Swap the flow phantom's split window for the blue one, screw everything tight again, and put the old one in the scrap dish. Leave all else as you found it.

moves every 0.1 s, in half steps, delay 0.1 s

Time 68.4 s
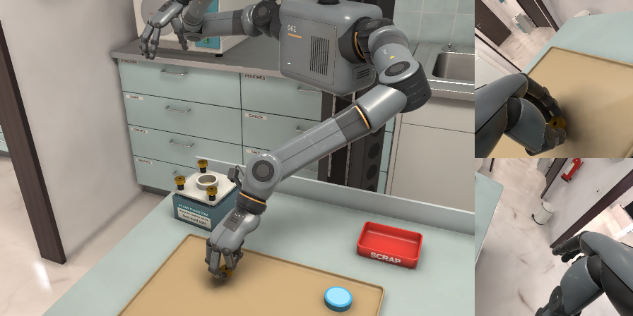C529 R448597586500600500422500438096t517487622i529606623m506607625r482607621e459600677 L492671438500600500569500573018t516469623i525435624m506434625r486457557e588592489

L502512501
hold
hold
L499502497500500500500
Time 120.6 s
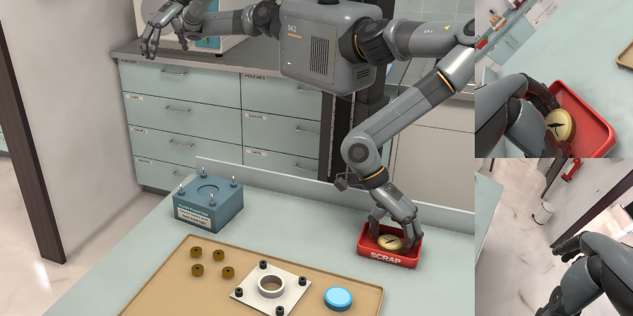C529 R448597586500600500422500438096t517487622i529606623m506607625r482607621e459600677 L584670458500600500419500559050t516489624i526422625m506422624r487458557e632572501

L487440484500518500500t500503500i500496500m500496500
L472438467500536500500i500495500m500496500r500501503
L448466441499560502500t500506500i501491500m500492500r500501505
L431500419499582502500t500501500i500496500m500497500r500502506
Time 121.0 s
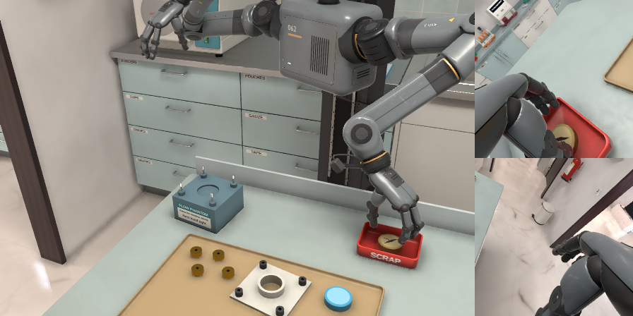C529 R448596587500600500422500438096t517487622i529606623m506607625r482607621e459600677 L580659453500600500432500573057t517491624i527418625m506418624r487459559e635568505

L425516408500594500500t500503500i500495500m500494500r500501506
L424518410499596502500t500502500i500497500
L428516415499590502500m500496500r500500503
L434512422499582504500t500502500i500498500
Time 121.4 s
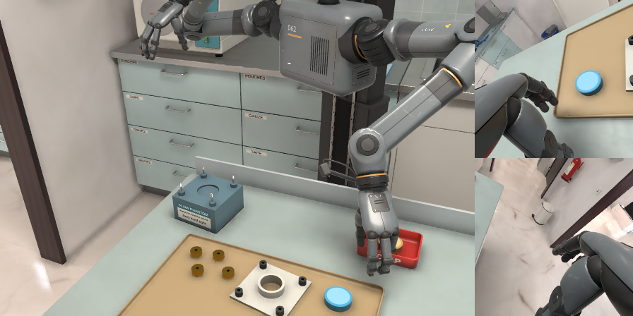C529 R448597586500600500422500438096t517487622i529606623m506607625r482607621e459600677 L564662434501600501494499600066t517495624i527412625m506412625r487460565e632571501

L443510432499572504500
L452510442497560503500i500499500m500499500
L462508455499546504500t500501500i500499500e464510482
L472504467499534502500e469506486
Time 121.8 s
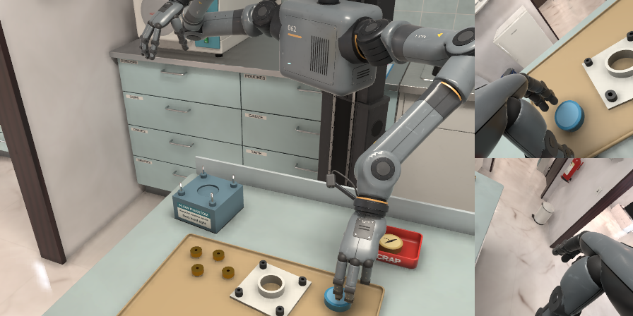C529 R448597586500600500422500438096t517487622i529606623m506607625r482607621e459600677 L552664420501600500543499590069t517496624i527411625m506410624r487460567e625576496

L484500481497518501500
hold
hold
L502500501500500500500
